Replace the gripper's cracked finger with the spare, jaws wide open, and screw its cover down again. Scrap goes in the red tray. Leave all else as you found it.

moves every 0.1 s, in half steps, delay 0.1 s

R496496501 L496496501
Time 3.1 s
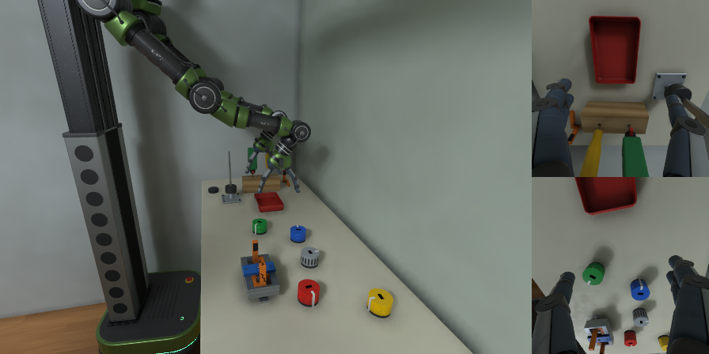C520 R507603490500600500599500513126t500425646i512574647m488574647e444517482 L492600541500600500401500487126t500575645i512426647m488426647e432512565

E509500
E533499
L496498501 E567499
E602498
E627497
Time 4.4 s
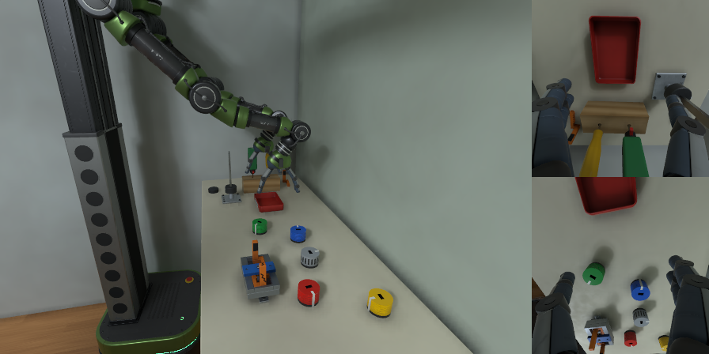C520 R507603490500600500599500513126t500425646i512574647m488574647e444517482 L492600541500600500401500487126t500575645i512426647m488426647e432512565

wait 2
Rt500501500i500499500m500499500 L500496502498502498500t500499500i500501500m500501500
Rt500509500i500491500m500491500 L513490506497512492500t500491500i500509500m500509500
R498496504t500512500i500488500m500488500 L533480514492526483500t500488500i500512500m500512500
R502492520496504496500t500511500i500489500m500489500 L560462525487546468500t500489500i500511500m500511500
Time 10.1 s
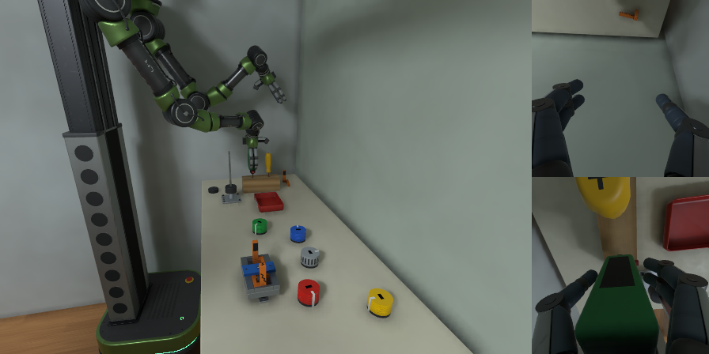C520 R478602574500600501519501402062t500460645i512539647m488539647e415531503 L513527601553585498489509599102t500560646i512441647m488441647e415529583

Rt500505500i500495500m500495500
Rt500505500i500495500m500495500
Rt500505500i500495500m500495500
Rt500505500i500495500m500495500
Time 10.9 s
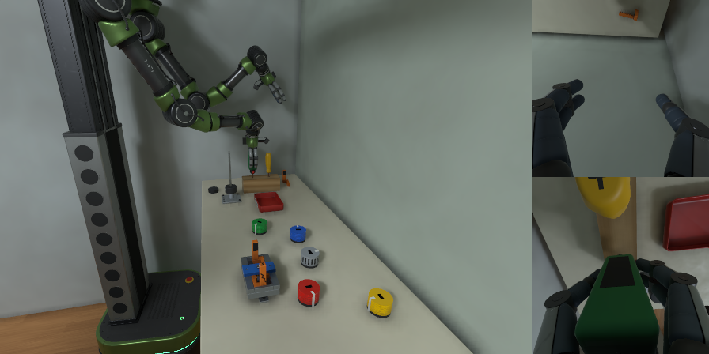C520 R478602574500600501519501402039t500471646i512528647m488528647e415531503 L513527601553585498489509599102t500560646i512441647m488441647e415529583

Rt500518494i500488496m500488496
Rt500529488i500480493m500480493
Rt500531486i500477492m500477492
R498486500i500476492m500476492
R498464500t500529488i500475492m500475492
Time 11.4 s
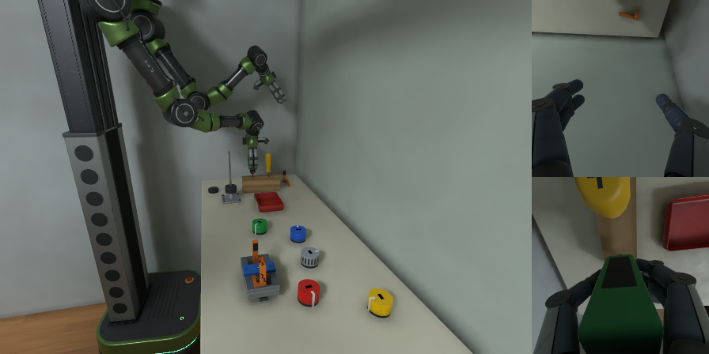C520 R478603574500600501519501402036t500474644i512527646m488527646e415531503 L513527601553585498489509599102t500560646i512441647m488441647e415529583

R498438502500500500500
R498416502
R498402498498502502500
R503394488498506504500
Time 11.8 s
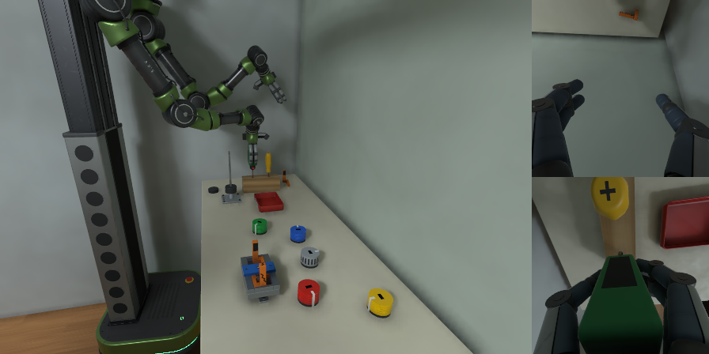C520 R478595575500600501519501402036t500474644i512527646m488527646e414532503 L513527601553585498489509599102t500560646i512441647m488441647e415529583

R514392465499516512500
R528396431501532524500
R544402398502546534500
R554408375505556541500
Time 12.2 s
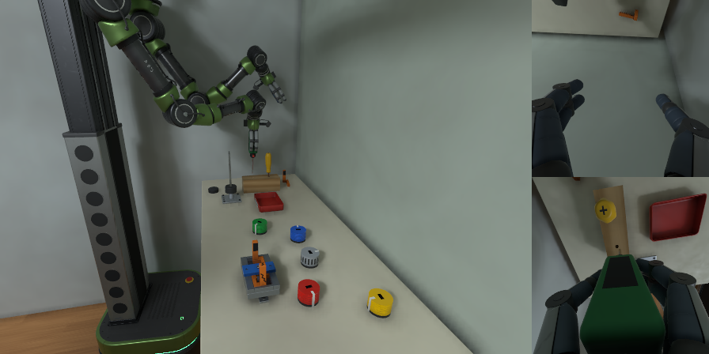C520 R480579571495600500511501401036t500474644i512527646m488527646e415532501 L513527601553585498489509599102t500560646i512441647m488441647e415529583

R560412362507562543500
R560414358509562545500
R558418362509560541500
R553422369508556539500
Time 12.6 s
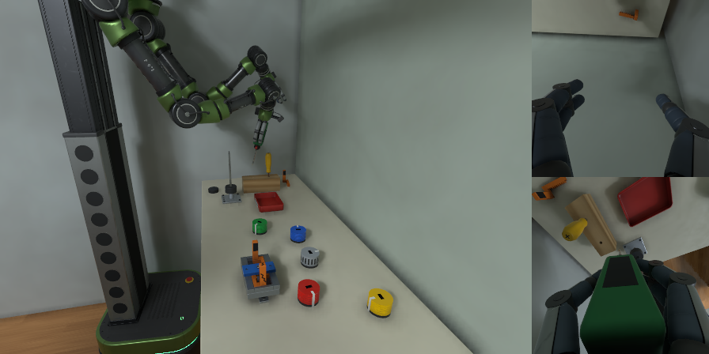C520 R489564550473596510478504403036t500474644i512527647m488527646e422531493 L513527601553585498489509599102t500560646i512441647m488441647e415529583

R545434386507548531500
R534446411505536523500
R521466442504524515500
R509480471
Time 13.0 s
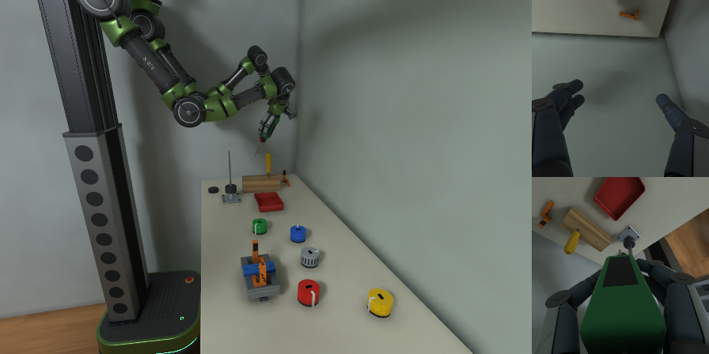C520 R497553531460588524451501413036t500474644i512527647m488527646e429528485 L513527600553585498489509599102t500560646i512441647m488441647e415529583

hold
hold
hold
hold
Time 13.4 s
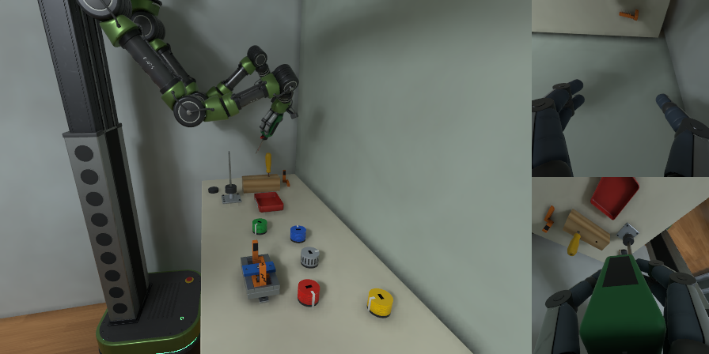C520 R498551527458586528446501416036t500474644i512527647m488527646e430528483 L513527600553585498489509599102t500560646i512441647m488441647e415529583

hold
hold
B500498500
B502491500
B504481500
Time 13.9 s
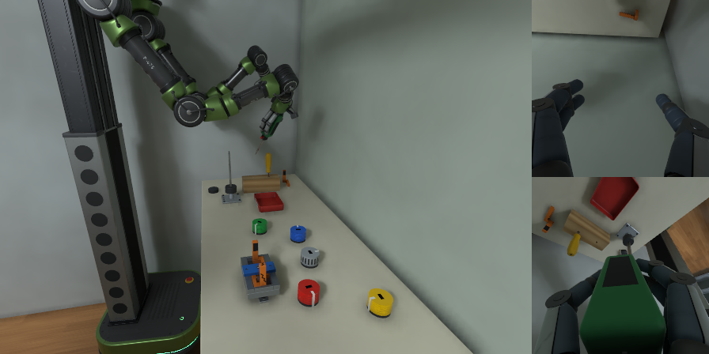C520 R498551527458587527446500416036t500474644i512527647m488527646e430528483 L513527600553585498489509599102t500560646i512441647m488441647e415529583

B506470500
B508460499
B510451499
B511444499
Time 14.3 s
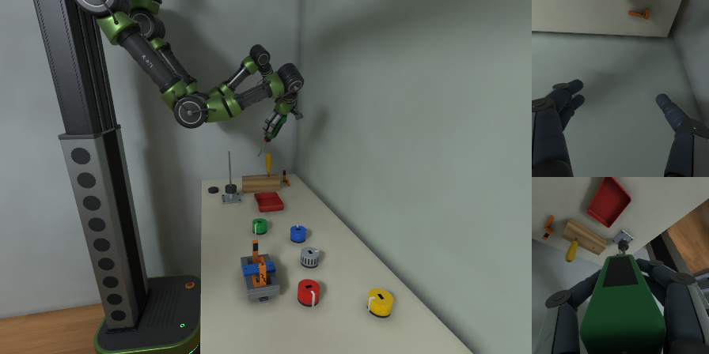C520 R502551515458587527446500416036t500474644i512527647m488527646e434528472 L517527588553585498489509599102t500560646i512441647m488441647e419529573

B512439499
B513436499
B513434499
B513433499
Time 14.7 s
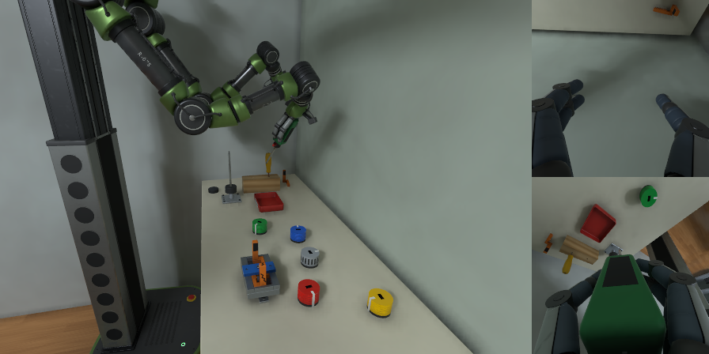C520 R511551489458587527446500416036t500474644i512527647m488527646e441528448 L526527562553585498489509599102t500560646i512441647m488441647e427529549

B513434499
B513437499
B512441499
B511447499
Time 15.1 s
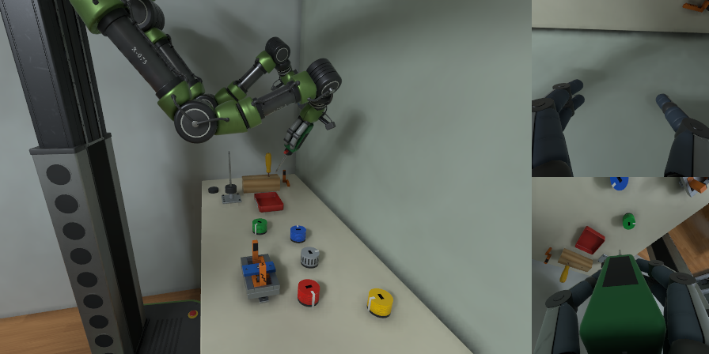C520 R520551463458587528446501416036t500474644i512527647m488527646e450528422 L535527536553585498489509599102t500560646i512441647m488441647e436529523

B509455500
B507464500
Rt500528489i500474491m500475491 B505474500
B503484499
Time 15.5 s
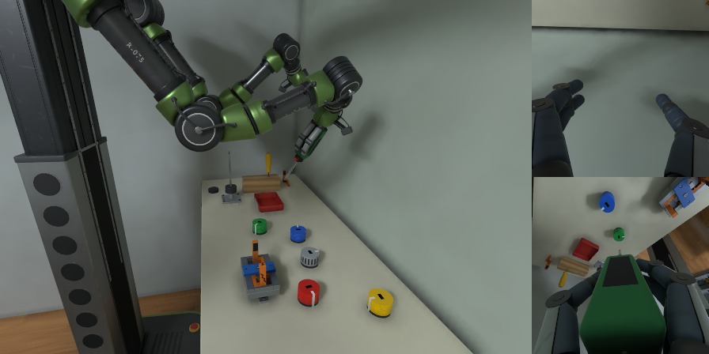C520 R525551445458586528445501416036t500474644i512527647m488527646e456528403 L541527518553585498489509599102t500560646i512441647m488441647e442529504

hold
R495496506498500500500
hold
R498496502
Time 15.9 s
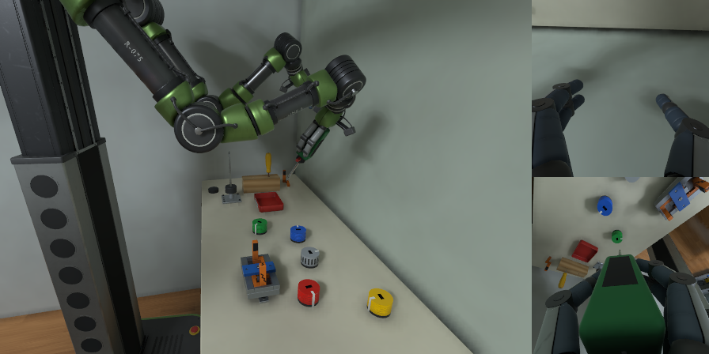C520 R526551443458587528445500416036t500474644i512527647m488527646e457528399 L541527516553585498490509599102t500560646i512441647m488441647e443529500

hold
hold
hold
hold
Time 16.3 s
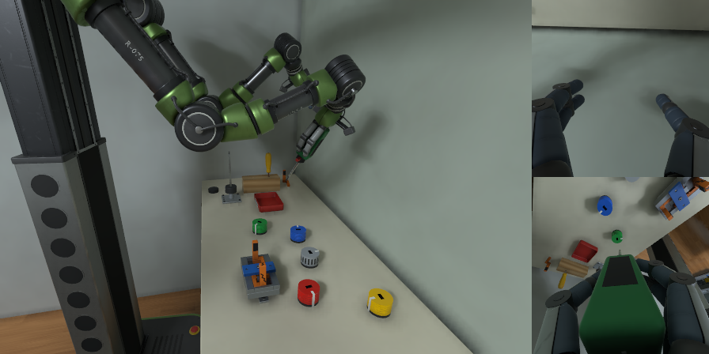C520 R526551443458587527445500416036t500474644i512527647m488527646e457528400 L541527516553585498490509599102t500560646i512441647m488441647e443529500

hold
hold
R498498502 L496500502
R498506500e506506501 L498508500e504508500
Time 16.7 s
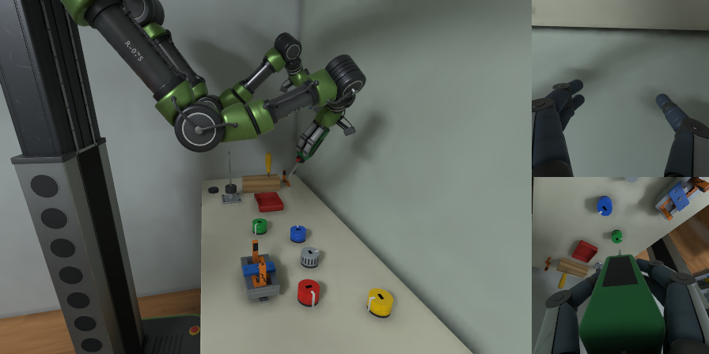C520 R526551443458587527445500416036t500474644i512527647m488527646e457528399 L541527516553585498490509599102t500560646i512441647m488441647e443529500

R498522498e506522501 L498522498e504522500
R498540498e504540500 L498542498e502540500
R498556498e502550500 L498556500e500552500
R498562500e502554500 L498564500e498556500
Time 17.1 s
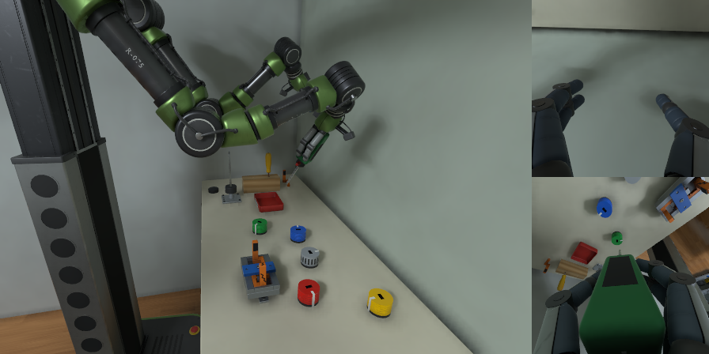C520 R526556443458587527445500416036t500474644i512527647m488527646e457531399 L541531516553585498490509599102t500560646i512441647m488441647e443532500

R498562500e502554500 L496564502e498556500
R496556500e504552500 L496558500e500554500
R496550500e504552500 L496552500e502552500
R496548500e504550500 L498548500e504552500
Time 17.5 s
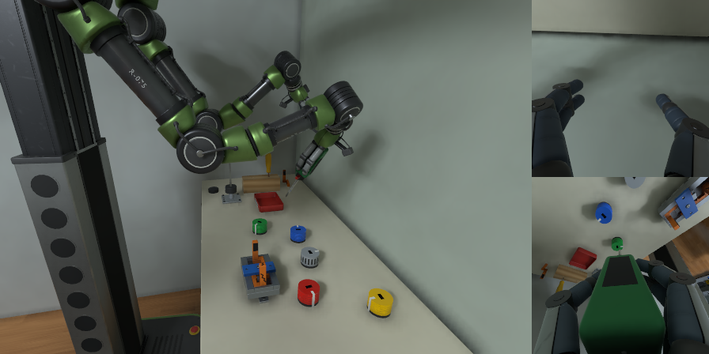C520 R526566443458587527445500416036t500474644i512527647m488527646e457540399 L541542516553585498490509599102t500560646i512441647m488441647e442541500

R498548500e506550501 L498550500e504552500
R498550500e506550501 L498552500e504552500
R498550500e506550501 L498552500e504552500
R498544500e506550501 L496546500e506550501
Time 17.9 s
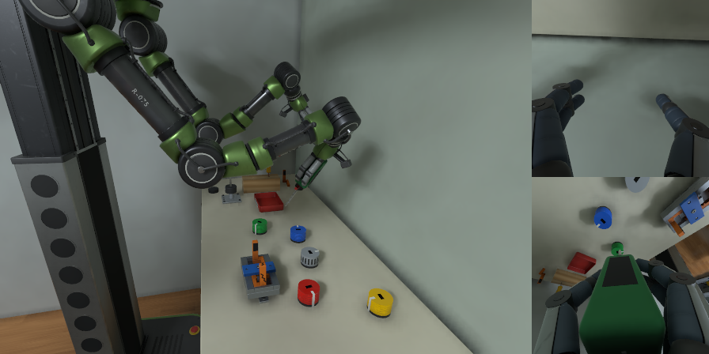C520 R526575443458587527445500416036t500474644i512527647m488527646e457549399 L541550516553585498490509599102t500560646i512441647m488441647e443550500

R498532500e508546501 L496534500e510544501
R498516500
hold
hold
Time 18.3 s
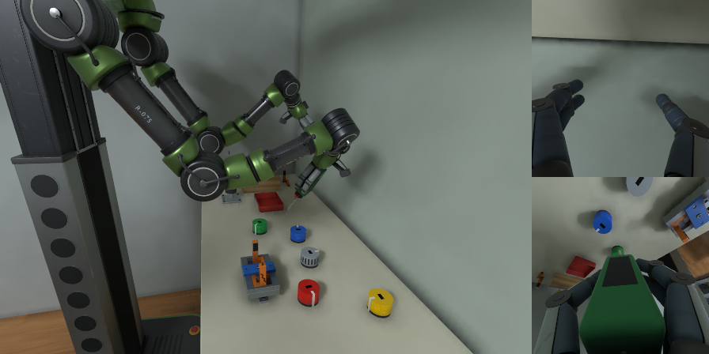C520 R526580443458587527445500416036t500474644i512527647m488527646e457557399 L541556516553585498490509599102t500560646i512441647m488441647e443558500

hold
R499502506 L490506483500504500500
R501504510500498500500 L482512462502510500500
R503504510 L467520428502520500500
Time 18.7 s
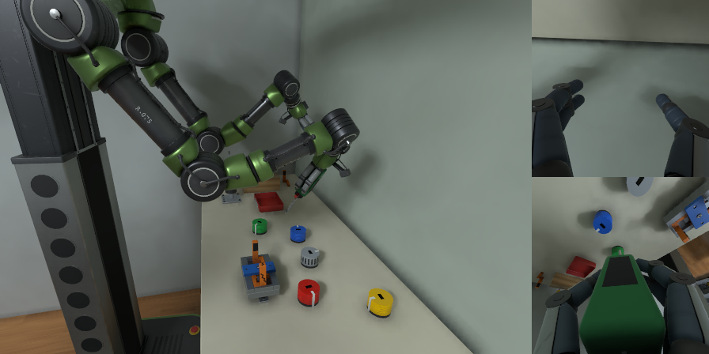C520 R526581444458587527445500416036t500474644i512527647m488527646e458557400 L541556515553585497491509599102t500560646i512441647m488441647e443558500

L454526401504528500500
R498498502 L442532377506536503500
L436534365508540505500
L432534360507544507500
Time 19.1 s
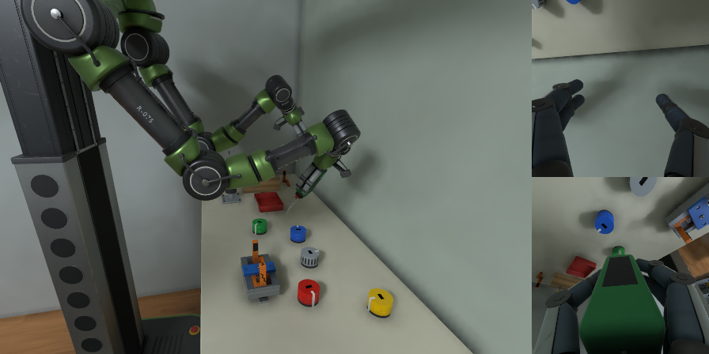C520 R527581445458587527446500416036t500474644i512527647m488527646e458556400 L535560502552585492503507600102t500560646i512441647m488441647e436562496

L432534360507546509500
L432534360507548511500
L432536360509548511500
L434536360509546509500
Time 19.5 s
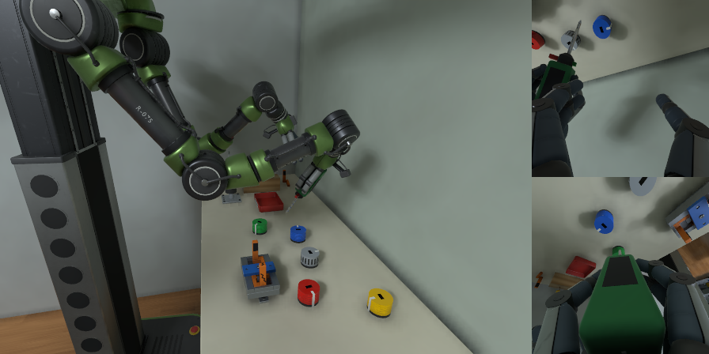C520 R526581445458587527446500416036t500474644i512527647m488527646e458556400 L523566476544588483531503595102t500560646i512441647m488441647e426566490

L441542369507544507500
L463552396504532504500
L488566426502522502500
L511574455
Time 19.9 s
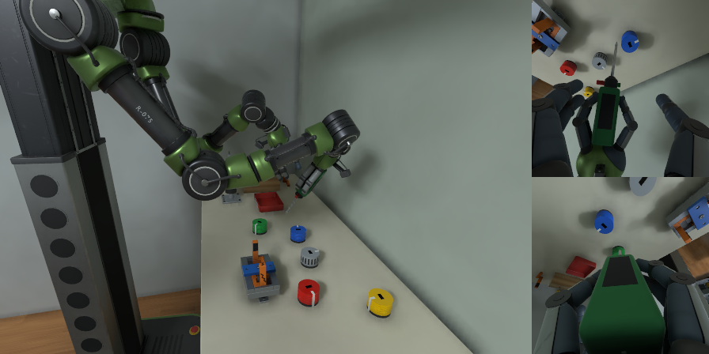C520 R526581445458587527446500416036t500474644i512527647m488527646e458556400 L515574455536591478551500586102t500560646i512441647m488441647e420568486

Rt500527490i500474490 L521578472
L522570480
L520556486
L511534491
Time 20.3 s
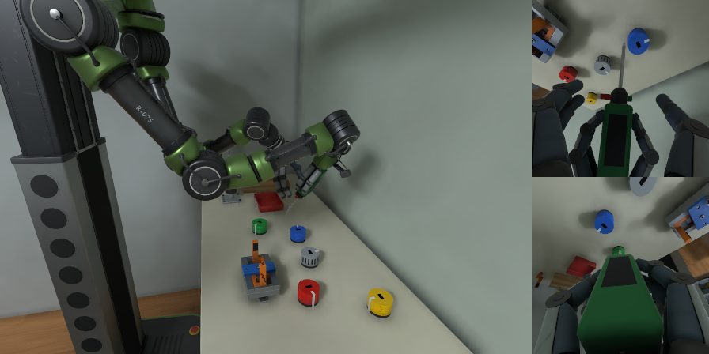C520 R527581445458587527446500416036t500474645i512527646m488526646e458556400 L518586450535591477554500584102t500560646i512441647m488441647e418568486

L504516496
hold
hold
hold
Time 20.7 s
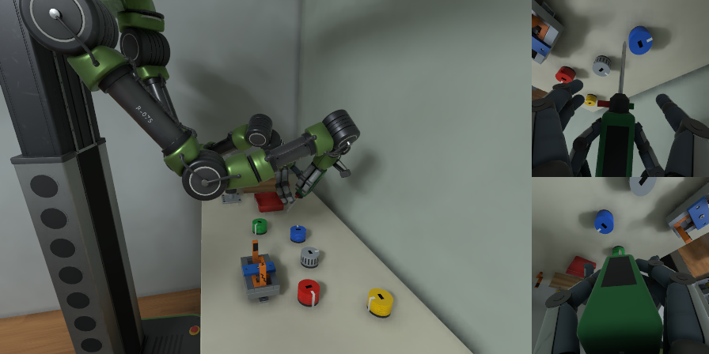C520 R526581445458587527446500416036t500474645i512526646m488526646e458556400 L519590449535591477554500584102t500560646i512441647m488441647e418568486

hold
hold
R498496502
L498498502
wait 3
L505496513
L514494524
L519494530
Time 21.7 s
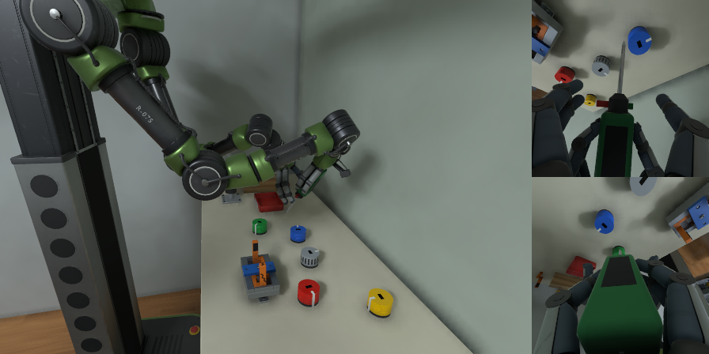C520 R526581445458587527446500416036t500474645i512526646m488526646e458556400 L520589450535591477554500584102t500560646i512441647m488441647e418568486

L519496530
L515498528
L511498525
L508498519
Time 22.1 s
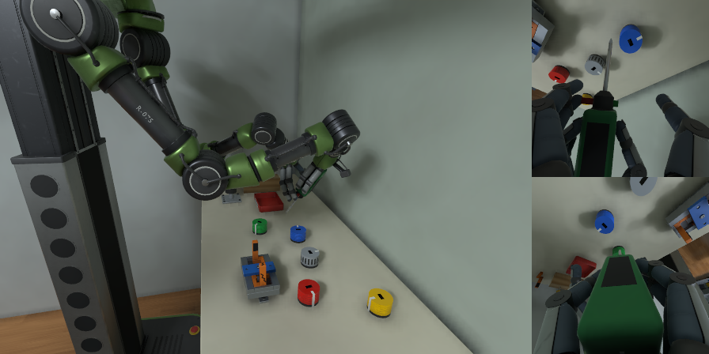C520 R527581445458587527446500416036t500474645i512526646m488526646e458556400 L523589455535591477554500584103t500560646i512441647m488438646e420568487

Lm500505501
hold
hold
L489490493
R496498498 L479482486m500504501
